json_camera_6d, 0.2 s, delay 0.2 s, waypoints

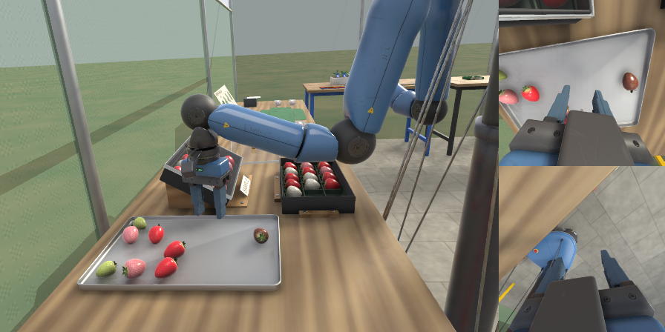R 448 -145 1325, 5 94 33, 55 -31 78, 71. L -89 100 756, 6 94 34, 92 8 -38, 45. Base. Camera 421, -5 -94 -34
{"right": {"position": [0.448, -0.145, 1.325], "rotation": [-0.833, -0.141, 0.534, 0.550, -0.307, 0.777], "gripper": 0.071}, "left": {"position": [-0.089, 0.100, 0.756], "rotation": [0.390, -0.336, 0.858, 0.919, 0.085, -0.385], "gripper": 0.045}, "base": [0.000, 0.000, 0.000]}

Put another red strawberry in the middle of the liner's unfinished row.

{"right": {"position": [0.448, -0.145, 1.325], "rotation": [-0.841, -0.139, 0.523, 0.539, -0.309, 0.784], "gripper": 0.071}, "left": {"position": [-0.153, 0.135, 0.707], "rotation": [0.834, -0.224, 0.504, 0.550, 0.250, -0.797], "gripper": 0.045}, "base": [0.000, 0.000, 0.000]}
